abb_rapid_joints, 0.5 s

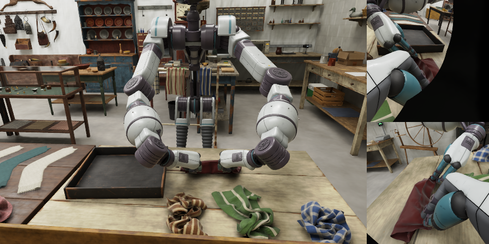R joints 75 6 -60 34 103 -97 -54, 696 32 862, -67 -1 -74, -1 100 0, 0, tips 16 48 154, 29 59 153, 5 65 156. L joints 79 27 -79 44 122 -98 -63, 682 198 865, -66 0 -75, -1 100 0, 0, tips 19 -48 153, 28 -65 155, 6 -62 154. Torso joints 533. Base. Camera 1575 115 1402, -93 -11 -36, -11 99 -2
T_ROB_R: MoveAbsJ [74.9,5.8,-60.3,33.7,103.0,-97.5,-53.8], vmax, fine, tool0;
T_ROB_R: g_MoveTo 0.0;
T_ROB_R: Set_thumb [16.0,48.2,154.1];
T_ROB_R: Set_index [29.3,58.8,153.5];
T_ROB_R: Set_middle [5.4,64.7,156.1];
T_ROB_L: MoveAbsJ [78.6,27.4,-78.7,43.9,122.0,-97.9,-63.1], vmax, fine, tool0;
T_ROB_L: g_MoveTo 0.0;
T_ROB_L: Set_thumb [19.0,-47.7,153.4];
T_ROB_L: Set_index [28.3,-65.2,155.4];
T_ROB_L: Set_middle [5.6,-62.0,153.8];
Set_torso [533.0];
Set_base [0.0,0.0,0.0];

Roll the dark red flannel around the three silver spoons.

T_ROB_R: MoveAbsJ [78.5,-1.3,-60.9,16.3,101.8,-99.5,-63.1], vmax, fine, tool0;
T_ROB_R: Set_thumb [23.9,77.5,143.3];
T_ROB_R: Set_index [29.0,45.1,147.1];
T_ROB_R: Set_middle [6.6,53.9,150.7];
T_ROB_L: MoveAbsJ [79.0,23.4,-78.9,35.7,120.9,-100.0,-66.4], vmax, fine, tool0;
T_ROB_L: Set_thumb [23.7,-73.5,143.8];
T_ROB_L: Set_index [29.1,-46.7,148.3];
T_ROB_L: Set_middle [6.6,-55.8,150.6];
Set_base [0.0,0.1,0.0];
